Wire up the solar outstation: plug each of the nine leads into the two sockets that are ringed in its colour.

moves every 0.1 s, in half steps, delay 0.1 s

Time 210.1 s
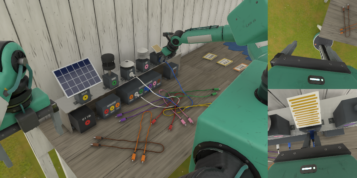C535 R540659559464584540574499567013e632590484 L439594329500600499569501572110e440579246

R503500495
R503498495503500505500
hold
hold
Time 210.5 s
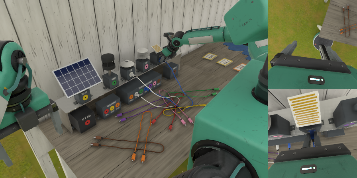C535 R540659559462582543574500567013e635590483 L439594329500600499569501572110e440579246

R501498496502500501511
hold
hold
hold
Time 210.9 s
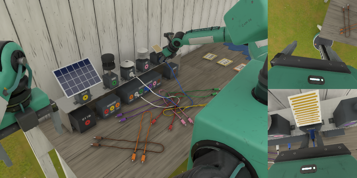C535 R540659559462582543574499567024e635590483 L439594329500600499569501572110e440579245

R503494495
R511478479500498500500
R514460457500496500500
R490458435498490500500
